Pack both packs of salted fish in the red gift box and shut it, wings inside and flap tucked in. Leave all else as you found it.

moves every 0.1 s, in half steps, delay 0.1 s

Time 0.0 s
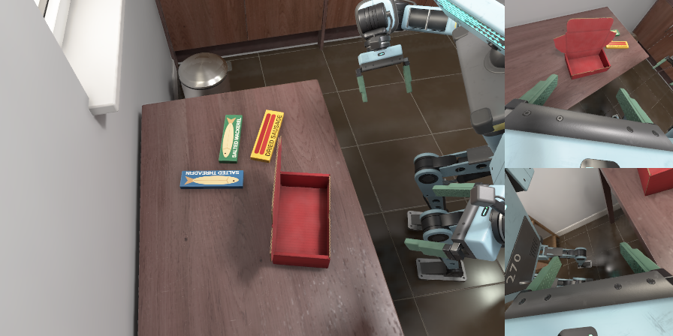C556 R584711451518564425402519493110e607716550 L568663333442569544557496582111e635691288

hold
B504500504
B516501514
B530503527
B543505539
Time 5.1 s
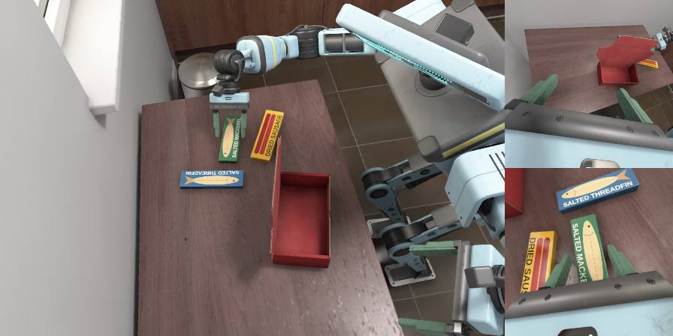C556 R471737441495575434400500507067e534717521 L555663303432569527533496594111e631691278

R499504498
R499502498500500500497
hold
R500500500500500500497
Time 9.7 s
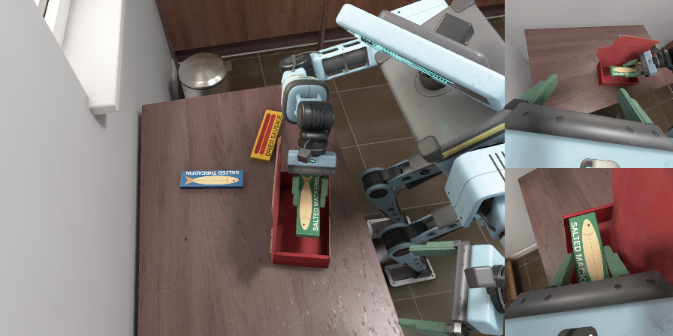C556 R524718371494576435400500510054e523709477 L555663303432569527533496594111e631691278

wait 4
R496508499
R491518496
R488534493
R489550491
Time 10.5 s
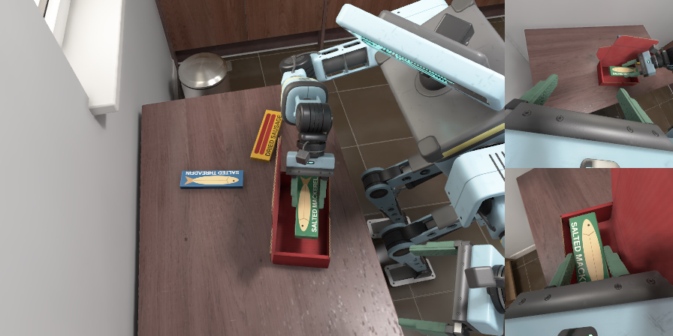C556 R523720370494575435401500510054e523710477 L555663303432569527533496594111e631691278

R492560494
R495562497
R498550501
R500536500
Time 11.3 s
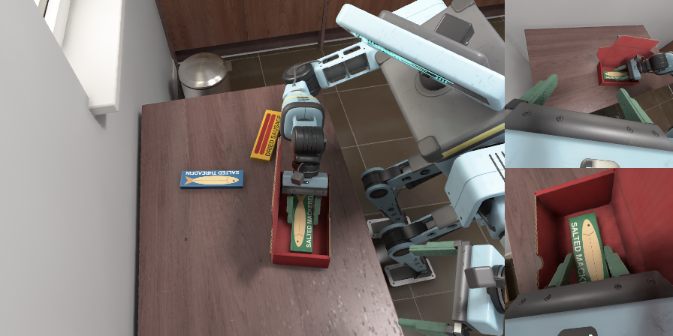C556 R521738369494575435400500510062e526720478 L555663303432569527533496594111e631691278

hold
hold
hold
R501486510
R504470522
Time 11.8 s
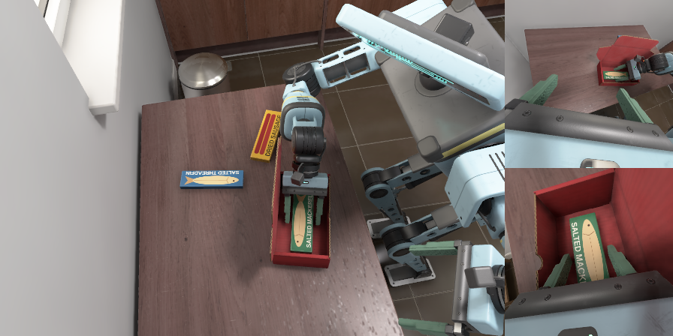C556 R521738369494575435400500510067e526720479 L555663303432569527533496594111e631691278

R508450535
R510434545
R510428551
R511430555500502500508
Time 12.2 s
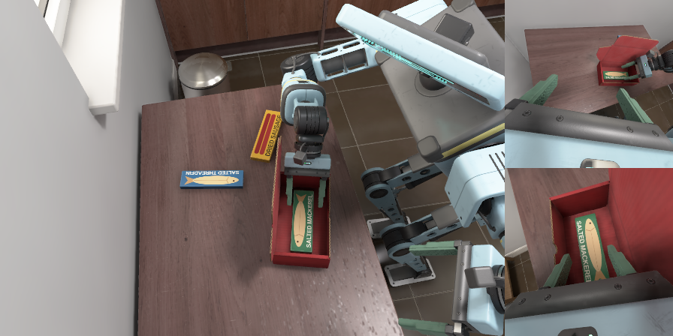C556 R523726377493575434400500510067e524715484 L555663303432569527533496594111e631691278

R515454569501512498500
R516478587505526495500
R507500595505534495500
R497516596505536495500
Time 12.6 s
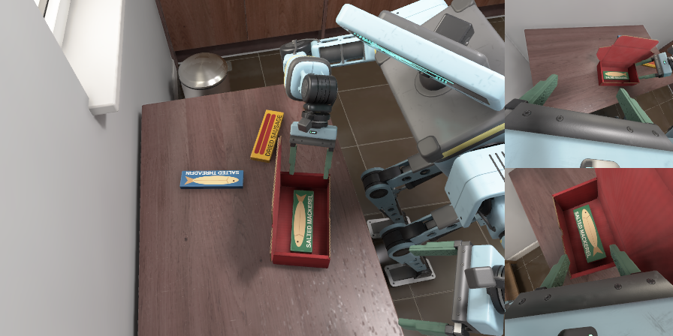C556 R525717392488576437402501520075e524711495 L555663303432569527533496594111e631691278

R481526590505538495500
R467530584505538495500e522502566
R454530575507538494500
R445528563507538494500
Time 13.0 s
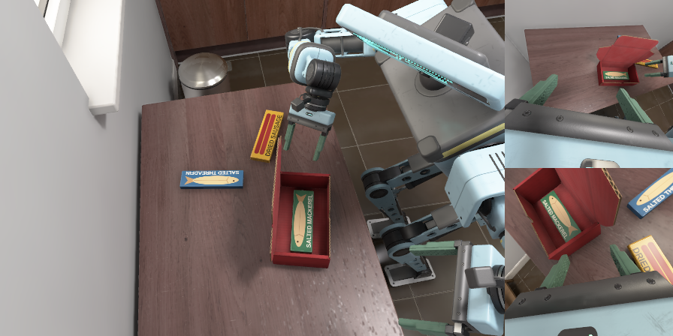C556 R520723414472579446414504550075e528712512 L555663303432569527533496594111e631691278

R431526550505538495500
R422522540505538495500
R416514527507538496500
R413508516507538496500
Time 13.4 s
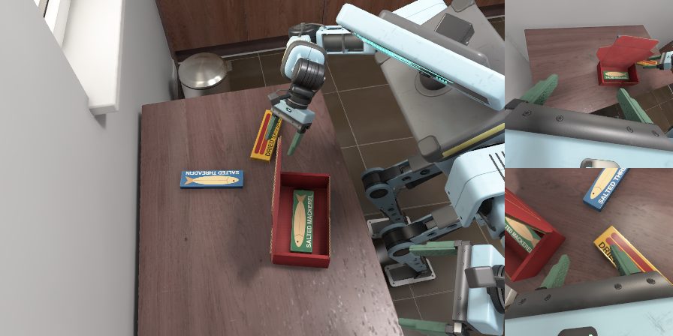C556 R505728424462583459432505573075e531713518 L555663303432569527533496594111e632691278

R411502501505538496500
R413496493505538496500
R416492481505538496500
R422488472505538496500
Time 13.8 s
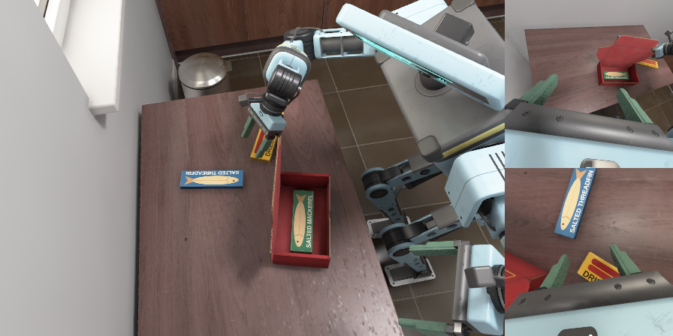C556 R485728424456586474456504590075e527710510 L555663303432569526533496594111e632691278

R427484462505538496500
R433482454503538497500
R444484447503538497500
R456488444503536497500
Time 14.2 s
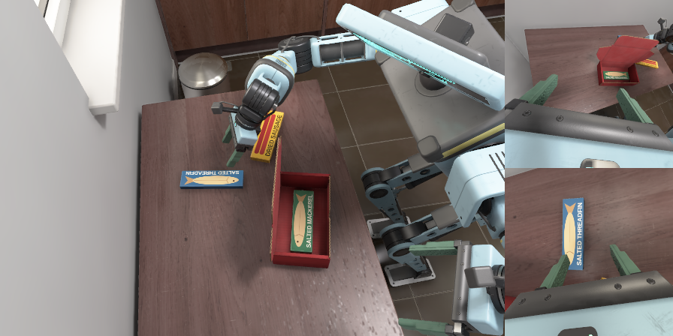C556 R470725416454588490484502599075e522704491 L555663303432569526533496594111e631691278

R470490452504528499500
R484494465502518499500
R493498481500510500500
hold
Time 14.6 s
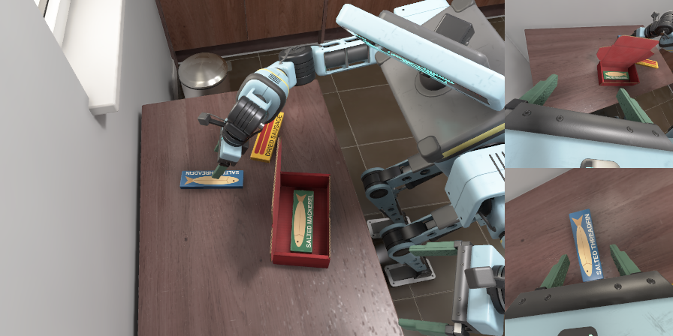C556 R464724407455589501503500600075e522698473 L555663303432569526533496594111e631691278

hold
hold
hold
R496508499
R491518498
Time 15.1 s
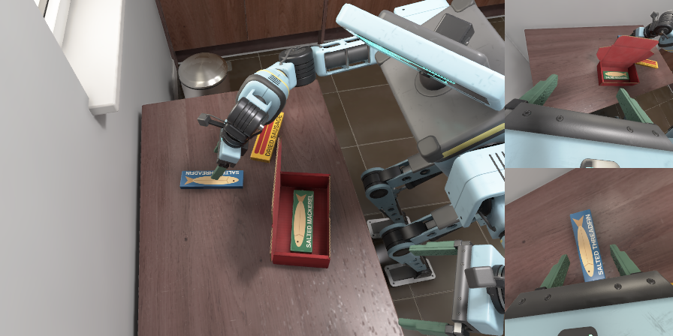C556 R464724407455589501504500600075e522698472 L555663303432569527533496594111e632691278

R482534495500498500500
R478544494500496500497
R478546496
R483542498
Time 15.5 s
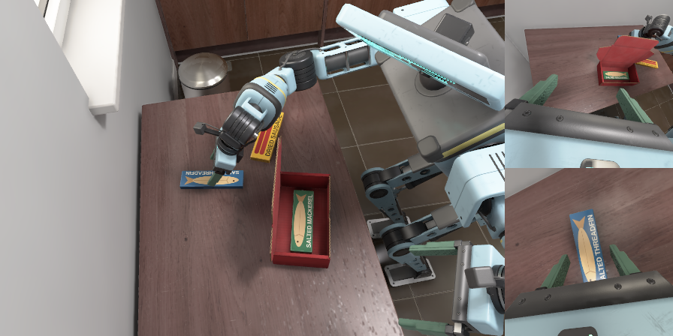C556 R460732406455589501502500600072e523700470 L555663303432569527533496594111e632691278

R487534499501500502497
R492528500
R494520500500500500497
R496512499
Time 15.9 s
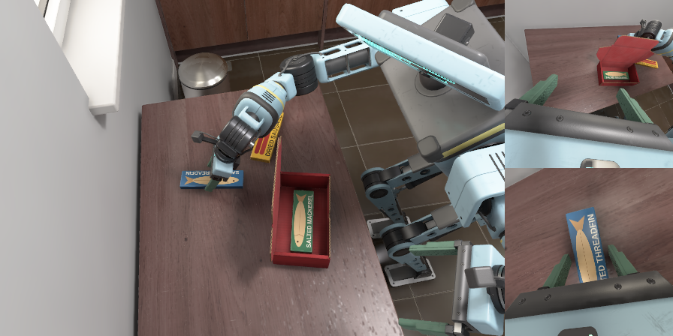C556 R457739406454589501502500600066e523703469 L555663303432569527533496594111e632691278

R498504499500500500497
hold
R501500502500500500497
hold
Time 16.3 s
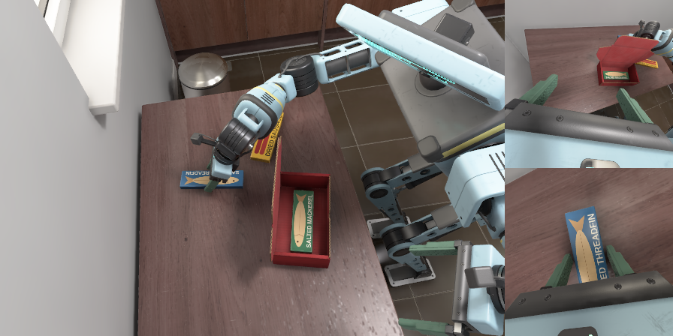C556 R456740405455589501502500600060e523704468 L555663303432569527533496594111e632691278

R500500500500500500497
hold
R500498500500500500497
hold
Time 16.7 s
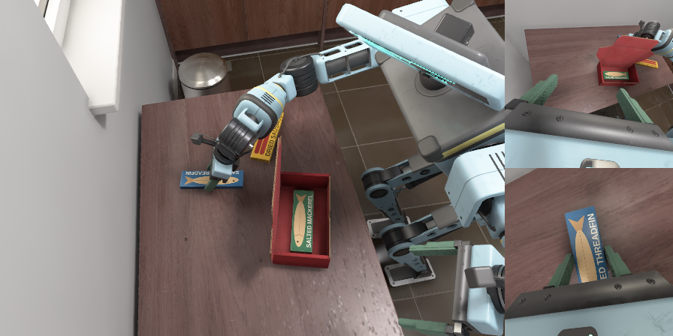C556 R457740405455589501502500600055e523704469 L555663303432569527533496594111e631691278

R500500500500500500497
hold
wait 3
R500488500 L493504504500504500500
R500474500 L486508508500510500460
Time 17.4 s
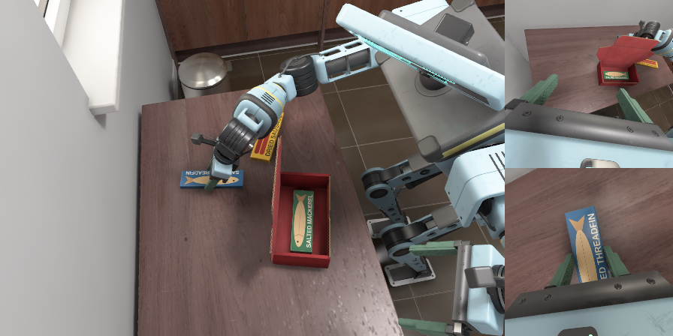C556 R457740406455589501502500600054e523704469 L555663303432569527533496594111e631691278

R503454503500496500500 L474512518500518500460
R511446509500492500500 L461518525499526502460
R527458522500480500500 L450522530499532502460
R542480532500468500500 L445524534501536502460
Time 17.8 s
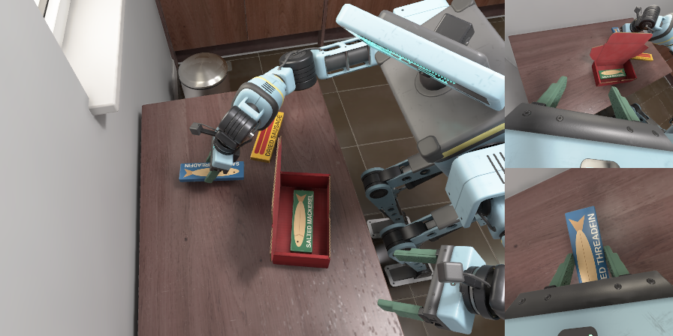C556 R458730407454589499497500600054e522700471 L548666308437568537548496588072e631689278

R554496539500464500500 L444526536501538502460
R565500540499462498500 L445528534499538502468
R570502537499460498500 L447526533499538502500
R575504538499460498500 L445526534499538502500
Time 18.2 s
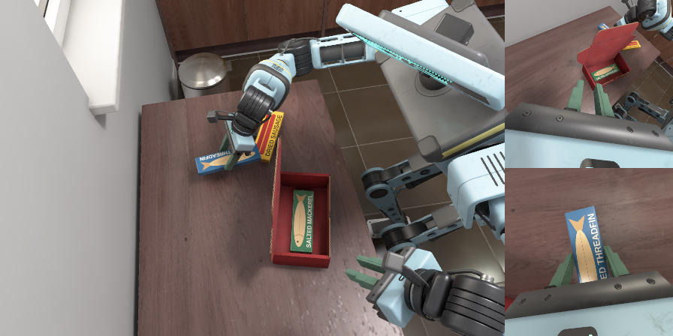C556 R471728415456589486470500595054e522704489 L535672315450568554572497570018e627680278

R577506537499462498500 L444526532499536502500
R577504537499462498500 L446526531499538502500
R575502538500460500500 L448526531499538502500
R575502538500460500500 L446526531499538502500
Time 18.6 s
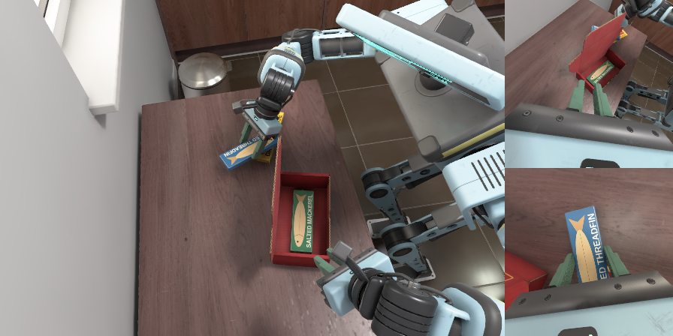C556 R488729423462589474443500582054e525708506 L523678323468568566589498546018e616668280

R574498536501460498500 L446526531498538501500
R571496532501462498500 L448526531496538501500
R568492529499462498500 L448526531499538502500
R569490525499460498500e521492548 L448526531499536502500
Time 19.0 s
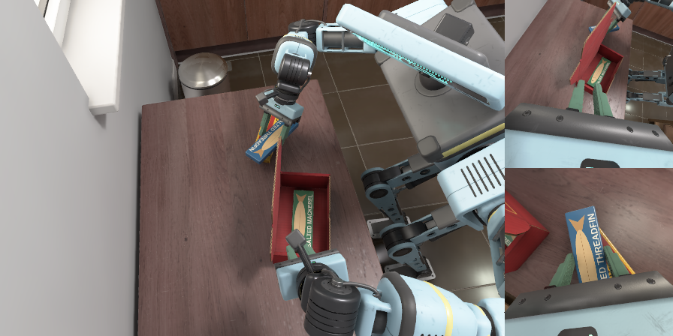C556 R503728431471589465422499562054e530710519 L512684330488568572598499517018e597659287

R564484516499460498500 L453524525499534502500
R562480508499462498500 L461520523499530502500
R560476492500462500500 L469514517498520501500
R555470475500462500500 L482508511500512500500
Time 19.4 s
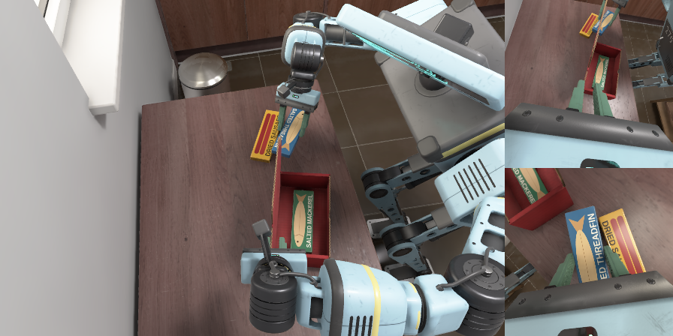C556 R518725434483589458407500537054e534709527 L502689336505568573600500493018e578659297

R549466445499464498500
R537468417499470498500
R523474401500480500500 L499500498
R512480393500488500500
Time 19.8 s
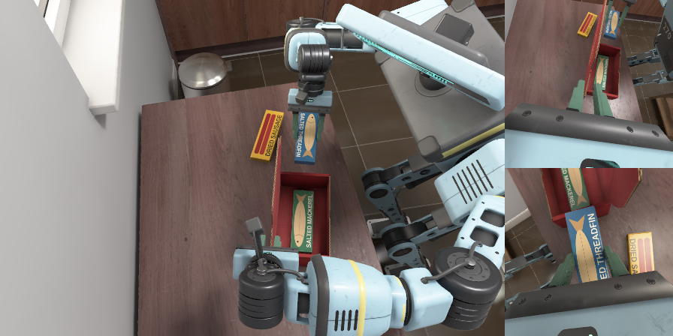C556 R527718420495589455401500512054e528706516 L500690337508568573599500489018e573660300

R503486389500494500500
R495492391
R491498391
R487504392
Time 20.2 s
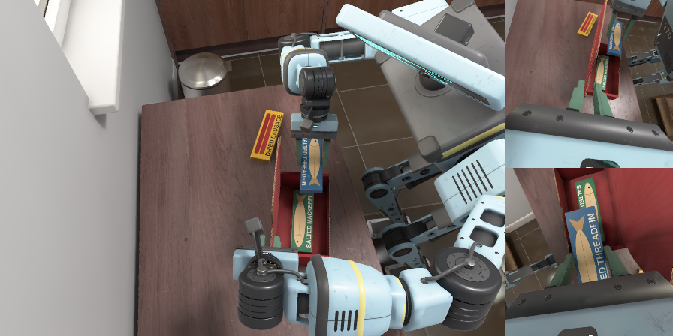C556 R528716399497589455400500508054e522702492 L500690337508568573599500490018e573660300

R484510397498502501500
R485514407
R486512435
R489508459498504501500
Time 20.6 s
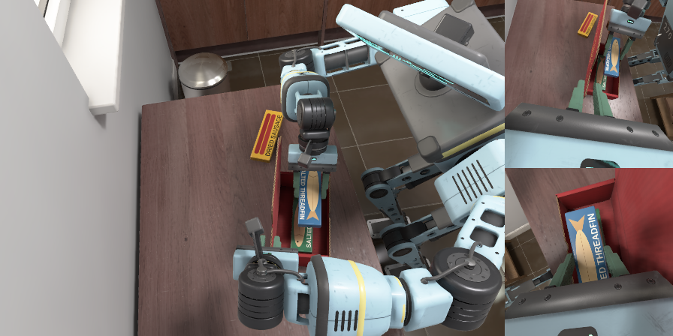C556 R525718375497589455400500508054e522700472 L500690337508568573599500490018e573660300

R493504483
hold
R498500501
hold
hold
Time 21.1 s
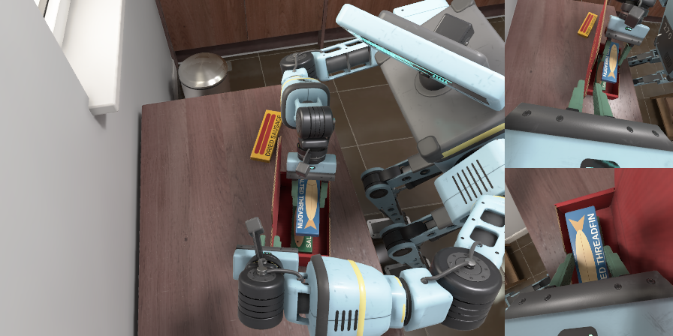C556 R524719371496589455400500510054e523700468 L500690337508568573599500490018e573660300

hold
R495510495 L502504506
R489522489 L501508512498502501500
R488542487 L502518524
R489556491 L506526536
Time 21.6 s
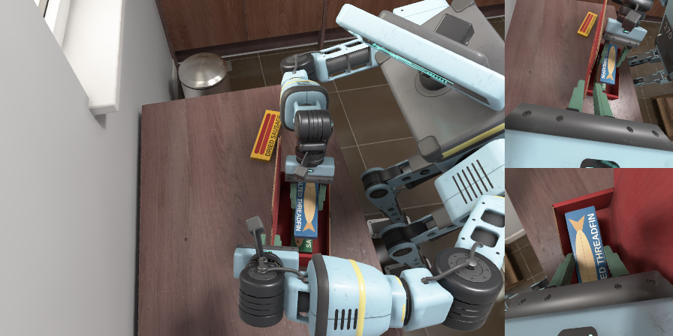C556 R523721370496589455400500510054e523701467 L500691338508568573599500489018e573660300

R492554494 L505536542e507516488
R495544497 L504542545500500500495e502516491
R498530501 L503542543
R501516502 L504534536
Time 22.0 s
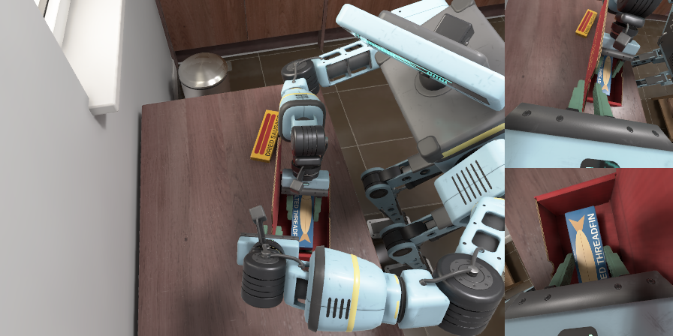C556 R521733368496589455400500510054e524707467 L502698347508569572599500489018e574662298

R500506500 L503524526
L502516516
hold
L501502502
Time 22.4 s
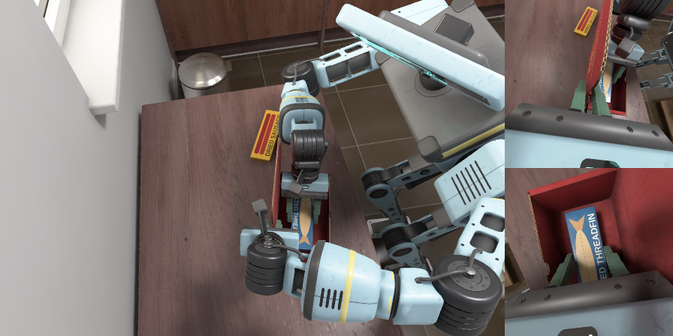C556 R521735368496589454401500510054e524708468 L502704353508569572599500489013e574663298

hold
R500502500500500500513 L500500500500500500487
hold
hold
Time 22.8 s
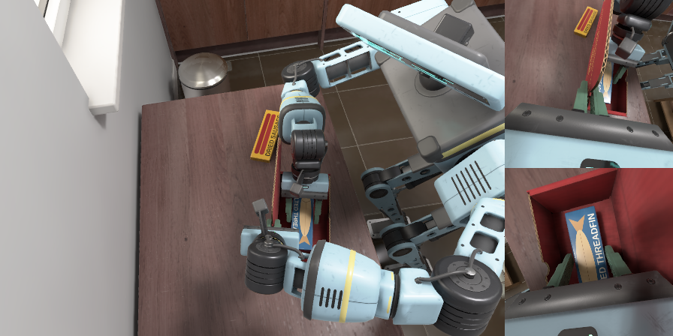C556 R521735368496589455401500510066e524708468 L503704353508569572599500489003e574663298

hold
hold
hold
R502492508
R502480516
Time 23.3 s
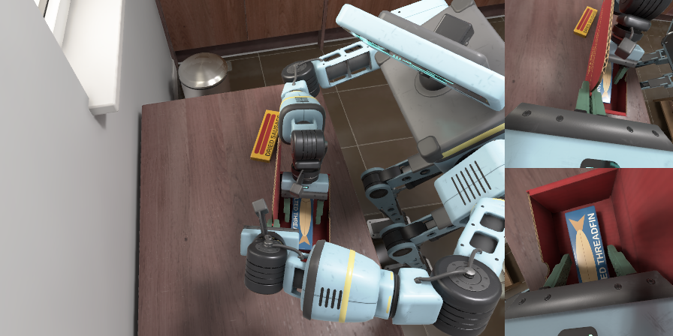C556 R521735369496589455400500510067e524708468 L503704353509569572599500488003e574663298

R506464529
R510450543
R512440553
R512438559500500500476
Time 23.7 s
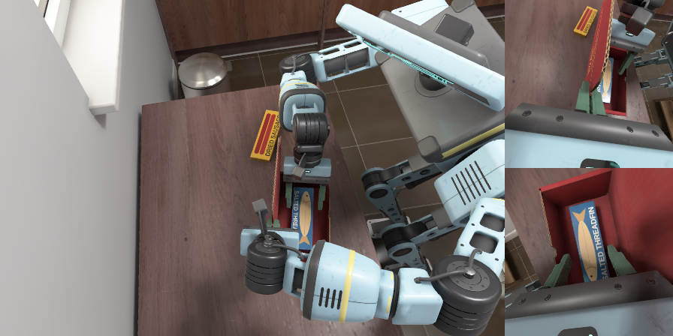C556 R522726376495589454401500510067e523706473 L503704353509569572599500488003e574663298

R509450572496500501500
R508464589490500501500
R507476600485500500500
R503480603484500500500
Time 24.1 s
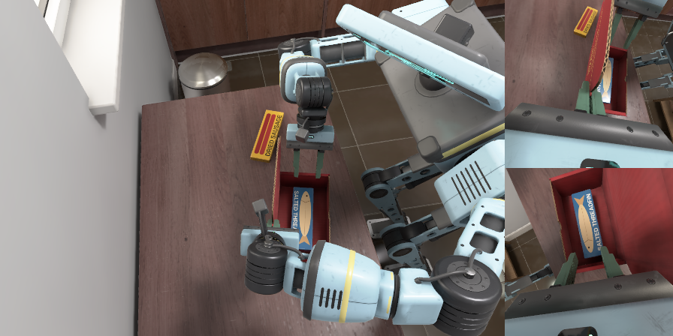C556 R524717391494587451401500510043e521703487 L503704353509569572599500489003e574663298

R491480602482500501500
R474480594480500501500
R441480572480500501500
R416480542482498501500
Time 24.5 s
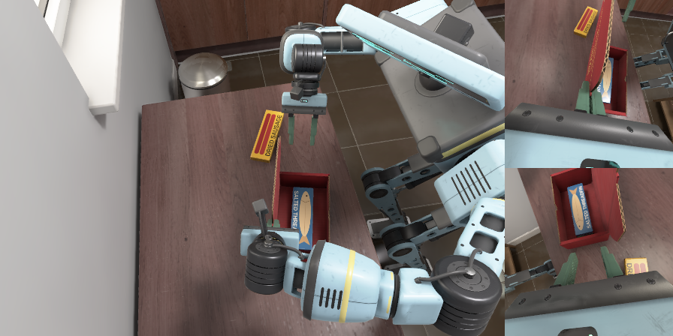C556 R522712413493579439401500511043e527709513 L503704353508569572599500489003e574663298

R405482518484498502500e510504520
R412486503486500502500
R435490499490500501500
R462494498494500502500
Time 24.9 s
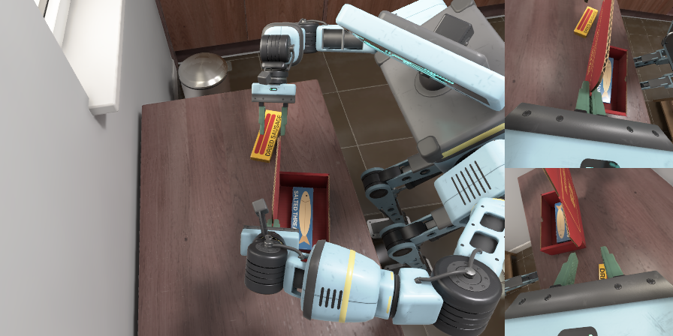C556 R501708419493570429400500510043e530710519 L503704353508569572599500489003e574663298

R481496499
hold
hold
hold
hold
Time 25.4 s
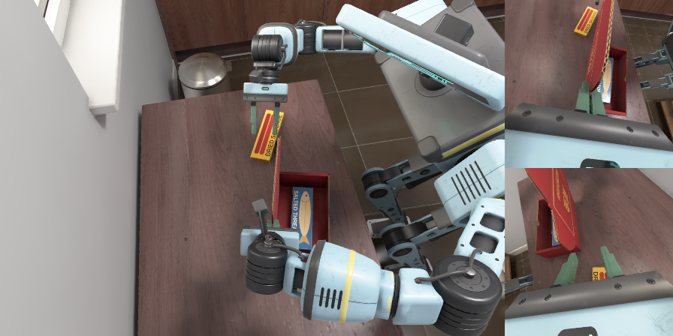C556 R498707419493568427400500510043e530710518 L502704353508569572599500489003e574663298

R502500493
R503500482
R507500471
R513500463501500502500
R530502467
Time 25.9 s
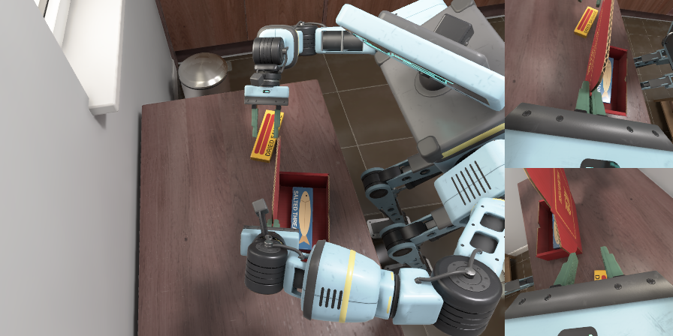C556 R499707415493568427400500510043e529710515 L502704353508569572599500489003e574663298

R545502473
R545500469
R540500456
R526500445
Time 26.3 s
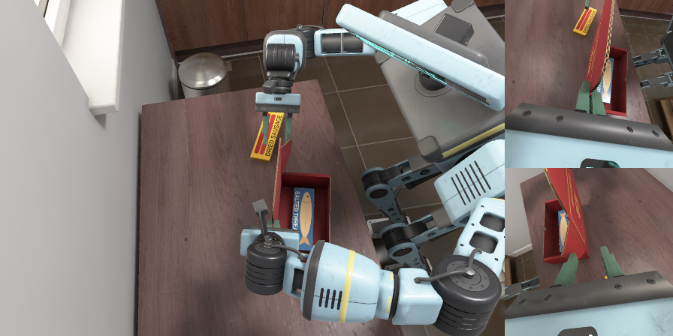C556 R506707409492569428401499510043e527710512 L503704353509569572599500488003e574663298

R511500443498500501500
R496500447
R485500454
R485500467 L499500502
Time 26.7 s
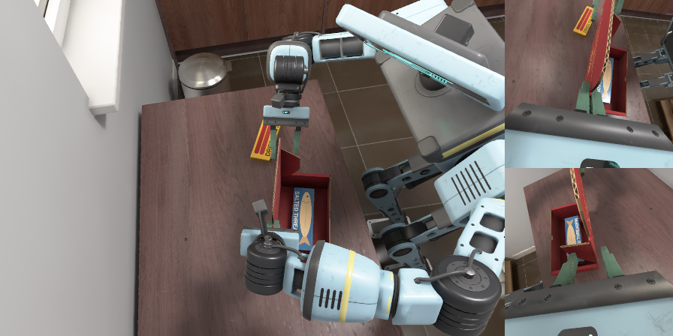C556 R509707397492568427400499509044e524710502 L503704353509569572599500488003e574663298

R488502480
R494500491
hold
hold
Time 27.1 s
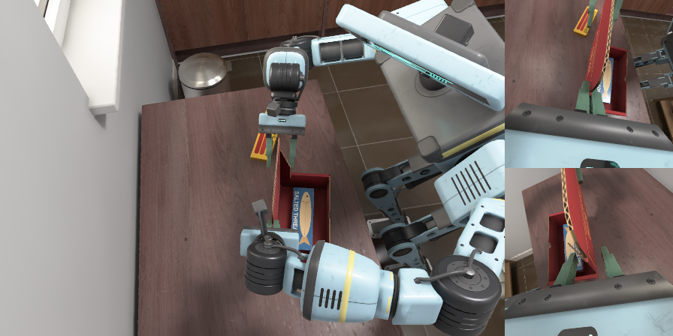C556 R507707392492568427400499509044e524709497 L503704353509569572599500488003e574663298

R500500500500500500463
hold
hold
hold
